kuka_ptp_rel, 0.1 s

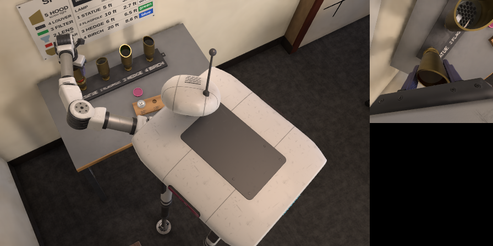R joints -48 109 99 84 70 84 -153, 811 55 172, -1 0 -100, -87 -49 1, 57. Torso joints 634. Base. Camera -163 439 1719, 25 -32 -91, -72 -69 5

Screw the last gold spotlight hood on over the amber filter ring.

PTP_REL {A1 0.03, A2 -0.22, A3 0.23, A4 0.10, A5 0.20, A6 -0.28, A7 -0.07}
GRIP(47.5)
